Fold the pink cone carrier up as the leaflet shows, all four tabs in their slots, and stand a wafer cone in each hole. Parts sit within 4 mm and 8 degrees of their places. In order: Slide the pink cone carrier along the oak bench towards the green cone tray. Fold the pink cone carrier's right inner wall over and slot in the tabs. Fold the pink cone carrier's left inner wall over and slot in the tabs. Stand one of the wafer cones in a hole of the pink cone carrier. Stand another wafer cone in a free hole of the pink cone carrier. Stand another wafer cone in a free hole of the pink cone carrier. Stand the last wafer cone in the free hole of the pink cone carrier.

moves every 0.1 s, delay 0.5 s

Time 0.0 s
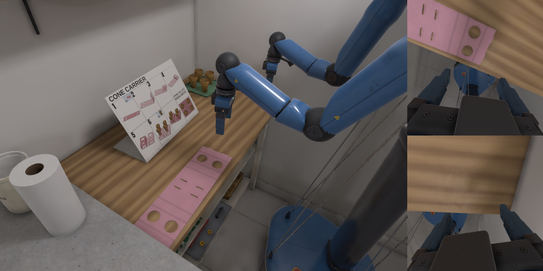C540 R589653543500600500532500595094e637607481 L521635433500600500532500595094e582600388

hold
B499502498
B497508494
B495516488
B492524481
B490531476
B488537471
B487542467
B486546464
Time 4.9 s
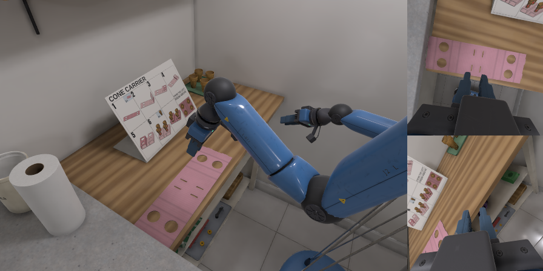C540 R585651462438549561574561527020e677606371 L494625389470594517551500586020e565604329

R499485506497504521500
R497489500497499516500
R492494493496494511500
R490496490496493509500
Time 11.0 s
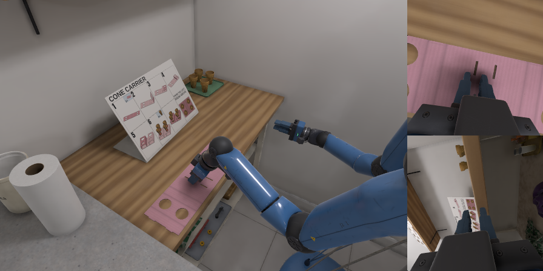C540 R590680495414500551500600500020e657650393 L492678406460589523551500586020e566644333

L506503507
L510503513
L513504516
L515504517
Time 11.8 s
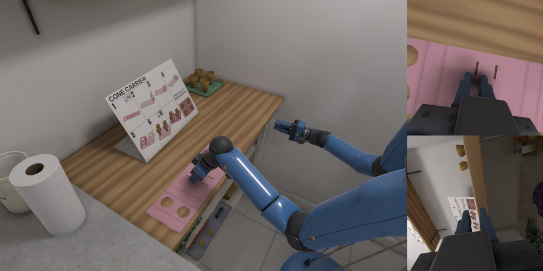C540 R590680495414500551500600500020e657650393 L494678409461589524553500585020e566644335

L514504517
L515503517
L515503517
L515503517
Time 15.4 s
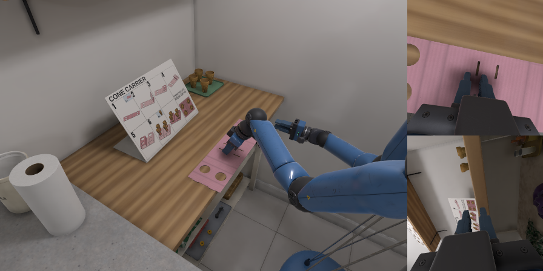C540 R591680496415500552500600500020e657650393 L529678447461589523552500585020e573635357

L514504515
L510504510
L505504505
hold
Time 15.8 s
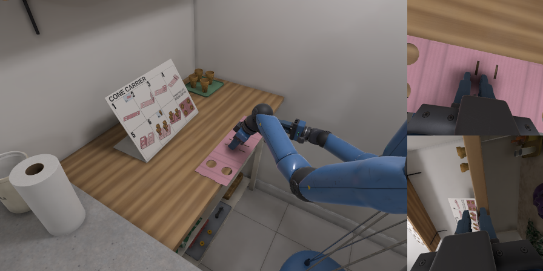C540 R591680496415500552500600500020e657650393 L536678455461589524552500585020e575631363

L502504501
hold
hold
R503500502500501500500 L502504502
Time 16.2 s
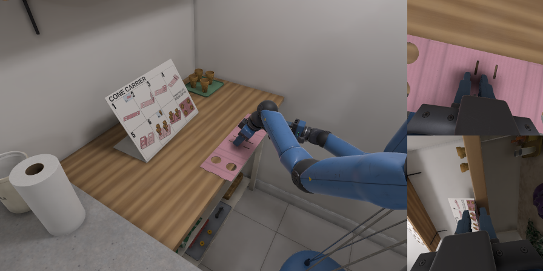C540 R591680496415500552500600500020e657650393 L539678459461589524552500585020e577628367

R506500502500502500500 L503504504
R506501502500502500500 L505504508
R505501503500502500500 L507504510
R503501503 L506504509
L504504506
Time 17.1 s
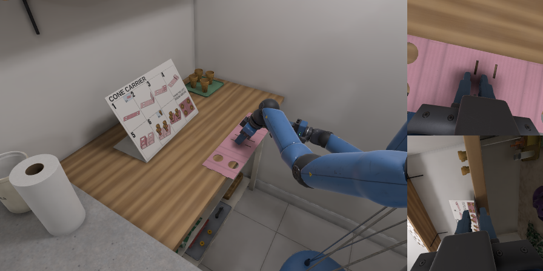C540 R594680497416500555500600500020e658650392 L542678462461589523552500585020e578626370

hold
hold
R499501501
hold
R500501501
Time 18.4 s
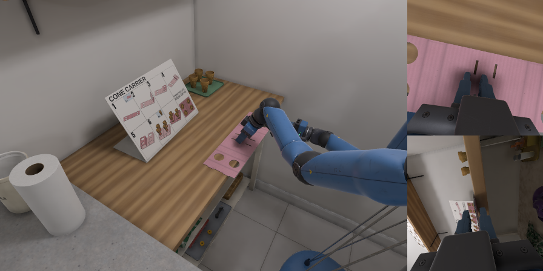C540 R594680497416500555500600500020e657650393 L543678463461589524552500585020e578625371

R497500503
hold
hold
hold
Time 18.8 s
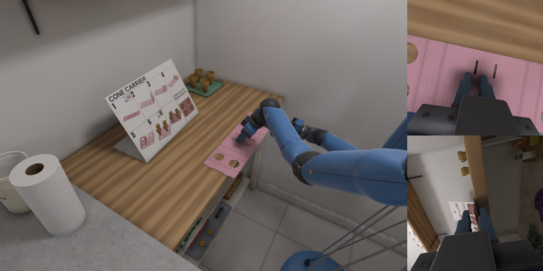C540 R589680501416500555500600500020e656650397 L543678463461589524552500585020e578625371

R499499501502500498500
R499498501506500496500
R499494500511500493500
R499490499517500489500
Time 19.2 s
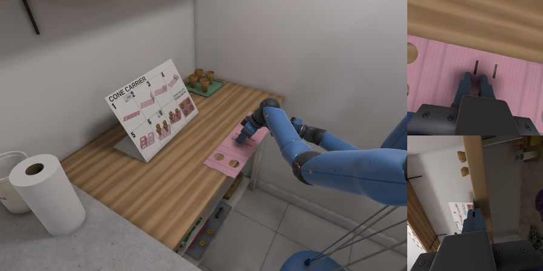C540 R588680501416500555500600500002e656650398 L543678463461589524552500585020e578625371

R498486498524500484500
R497483497530500481500
R495481494534500479500
R494480492536500477500
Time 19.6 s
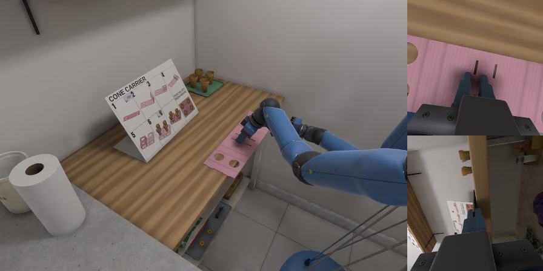C540 R588678501416500555506599510002e656650397 L543678463461589524552500585020e578625371

R492481490537500476500
R491482487538500476500
R489483485538500476500
R488485484537499476500
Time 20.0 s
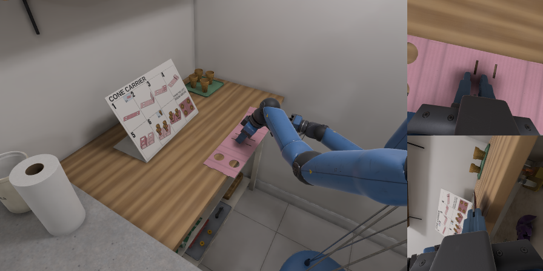C540 R587671500416500555532581549002e657650394 L543678463461589524552500585020e578625371

R488487483537499476500
R488490482538500475500
R487492482538500475500
R487494482537500476500
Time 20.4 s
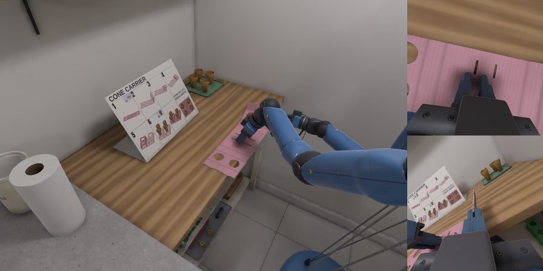C540 R584662495417500555553526581002e659650388 L543678463461589524552500585020e578625371

R487497482537500476500
R487499481537500476500
R488502481537500476500
R488504482537500476500
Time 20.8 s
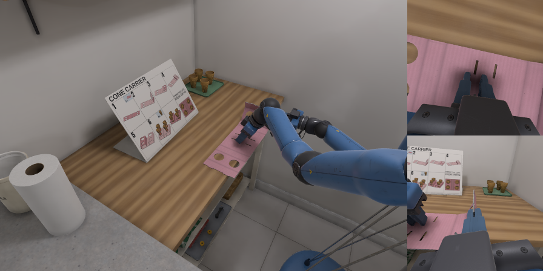C540 R579657486416500555550459576002e662650382 L543678463461589524552500585020e578625371

R488505483537500476500
R489507484536500476500
R490510486535499477500
R491511487534499478500
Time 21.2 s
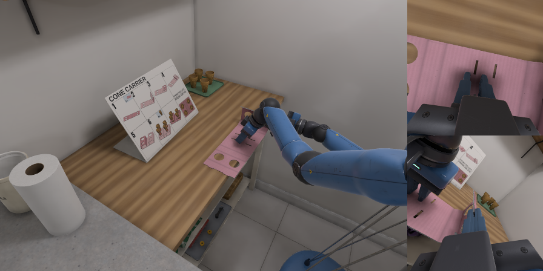C540 R573657478416500555525411538002e665649379 L543678464461589524552500585020e578625371

R491511488532499479500
R492512489531499480500
R494513491530499480500
R494515492529500480500
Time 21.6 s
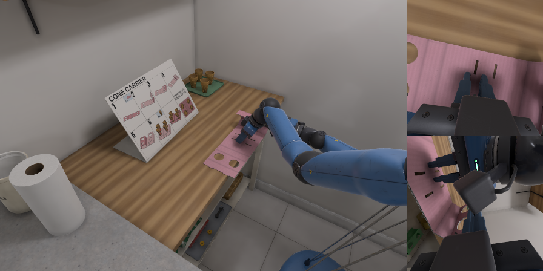C540 R568660471417500555490402485002e668649378 L543678464461589524552500585020e578625371

R495515495529502481500
R495511496527500483500
R496509497525500485500
R497509498522500486500
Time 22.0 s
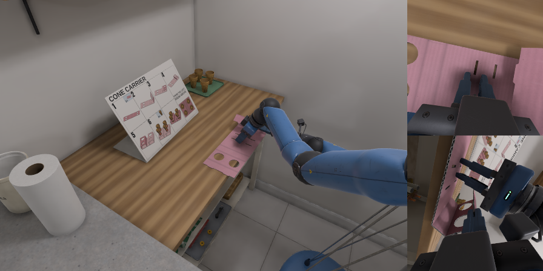C540 R565664466416500554465425444002e669649378 L542678464461589525553500585020e578625370

R497507499519500488500
R498507499516500491500
R498506500513499493500
R498504500510499494500
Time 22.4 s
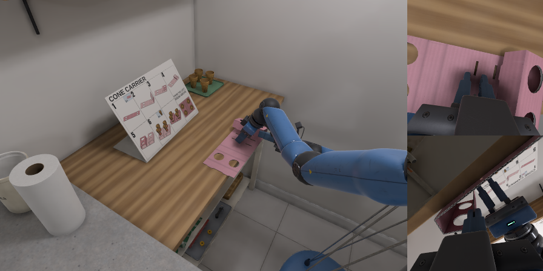C540 R564670463416500555449464422002e670649379 L542678464461589524553500585020e578625371

R499502501507500496500
R499501501505500498500
R499501501
hold
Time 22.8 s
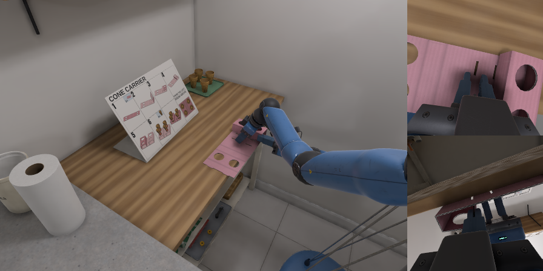C540 R563674462416501555445491417002e669649380 L542678464461589524552500585020e578625371

hold
R499501501
R499503501
hold
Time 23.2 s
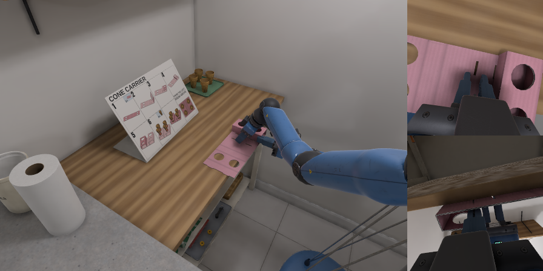C540 R563675462416501555445499416002e669649380 L542678464461589524552500585020e578625371

R499501501
R499502500
R498502499
hold
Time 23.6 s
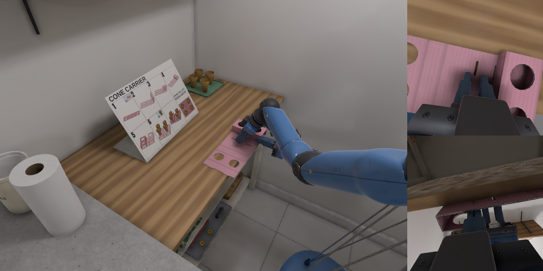C540 R563676462416500555445500416002e669649380 L542678464461589524552500585020e578625371

R498501499
R497502498
hold
R498503499500499500500
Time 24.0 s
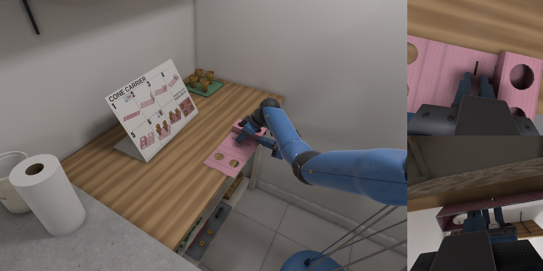C540 R563676462417500555445500417002e669649381 L542678464461589524552500585020e578625371

R498503500
hold
hold
R499501500500499500514
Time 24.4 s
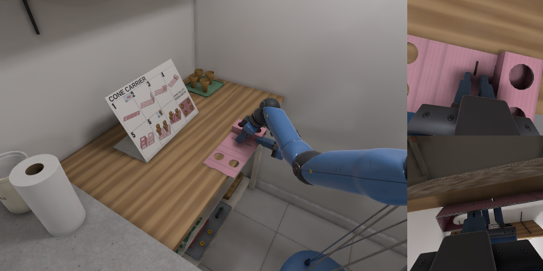C540 R563676462417500555445500417002e669649381 L543678464461589524552500585020e578625371

R499500501500499500510
R499499501
hold
R502500499
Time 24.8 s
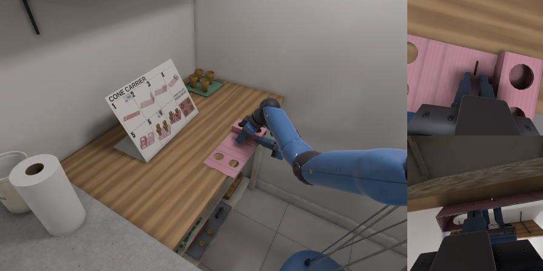C540 R563676462417500555445500417002e669649381 L543678464461589524552500585020e578625371

R507501495499500501500 L500503499
R510500491497500502500 L500495498
R510500487493500505500 L501484498
R506501484485500510500 L504472505
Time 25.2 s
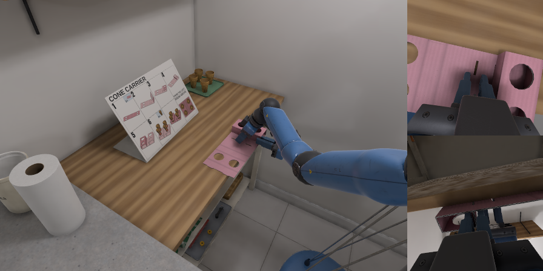C540 R562676462416500554446500416012e669649381 L543678464461589524552500585020e578625371

R500500482477500515500 L510469513500501500500
R496501480472500518500 L517480525500502500500
R494502480471500519500 L522495533500503500500
R493502481470500520500 L517506526
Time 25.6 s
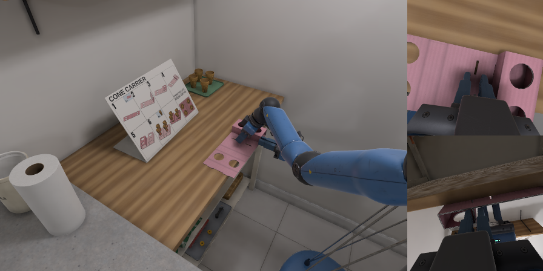C540 R566676458416500555446493416012e673648378 L543675463461589524552500585020e578625370

R492502481469500520500 L509510513500501500500
R491501479470500519500 L500508500
R490501477471500519508 L496504493
R485501475475500516500 L493504489
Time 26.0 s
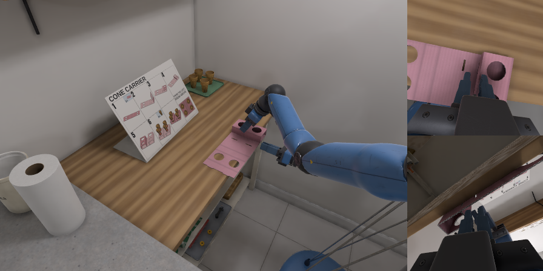C540 R565676449416500555453449428012e677647378 L550667473462589525555500584020e580616379

R479502472480500513500 L493504489
R474504467486500509500 L495504493
R470504464489500507500
R469504462490500506500
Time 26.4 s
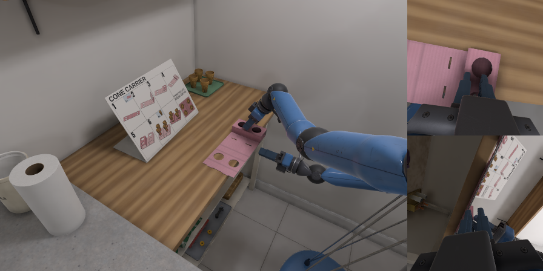C540 R561677440417499555475411461012e679647382 L551669475462589525555500583020e581614381

R468503462491500505500
R469503464492500505500
R472503468493500505500
R479502476494499503500
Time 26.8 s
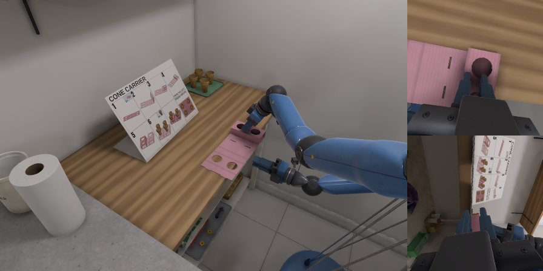C540 R550678426417499556490402484020e673649389 L550669473462589526555499583020e580617378

R487501485496499502500
R494501493
R498500499
hold
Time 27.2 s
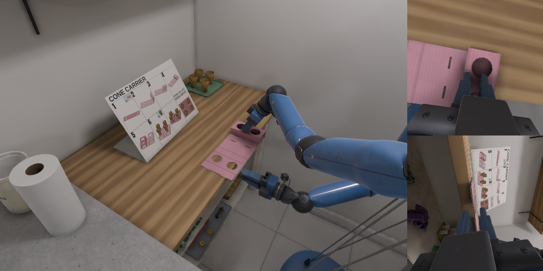C540 R537680410417499556498400496020e659650390 L550669473462589526555499583020e580617378

hold
R497500502
R494500505
R491500508
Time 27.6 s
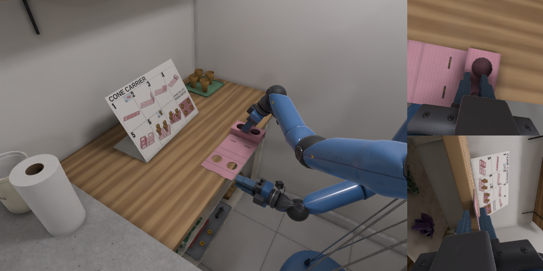C540 R534680406417499556500400500020e655650389 L550669473462589526555499583020e580617378

R489500510
R490500509500501500500
R493501506499501500480
hold
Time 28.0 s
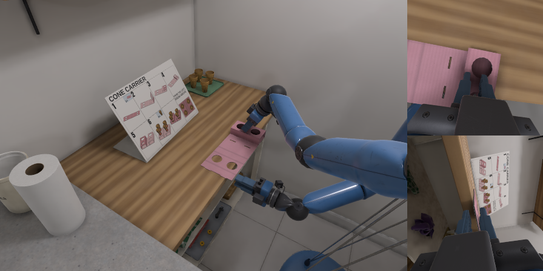C540 R532680407417500556500400500020e654650389 L550669473462589526555499583020e580617378

R499500501
hold
hold
hold
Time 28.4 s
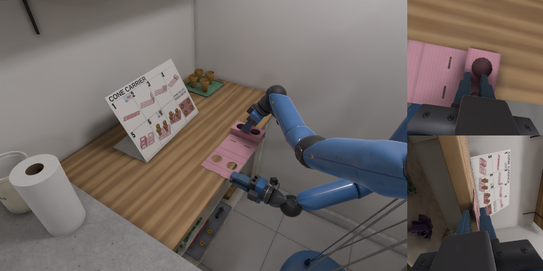C540 R528680411417500556501400500020e650650389 L550669473462589526555499583020e580617378

hold
R499499500498500501500
R500497500494500504500
R500493500489500508500
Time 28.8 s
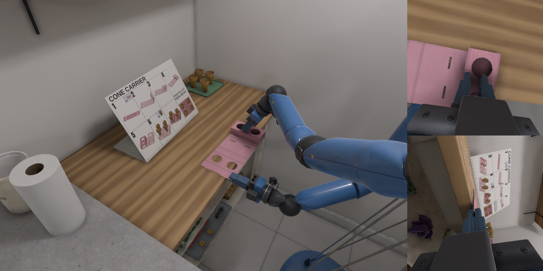C540 R528680411417500556500400500002e650650389 L550669473462589526555499583020e580617378

R500490501483500511500
R501486503476500516500
R502482504471500520500
R504480506467500522500
R505479509465500524500
